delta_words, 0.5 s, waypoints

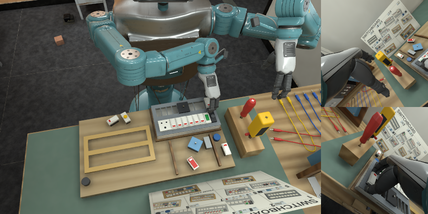R 194 770 491, 0 100 0, 19 0 -98, 50, tips 16 14 125, 21 79 125, 4 79 126. L 348 575 445, 0 100 0, -9 0 100, 96, tips 15 12 123, 21 -106 124, 4 -106 125. Camera 854, 0 86 52, 100 0 0

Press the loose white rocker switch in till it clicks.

R up 21 away 2 open 1i500501500m500501500 L left 1
